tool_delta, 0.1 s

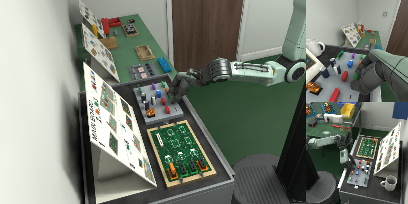R 28 689 914, -57 81 -13, -24 -1 97, 13, tips 19 33 149, 21 77 150, 8 52 89, -14 48 79. Camera 710, -5 61 79, 100 8 0

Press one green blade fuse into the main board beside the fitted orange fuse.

R499500501500500500487t501515496i502486496m500500496r500500496
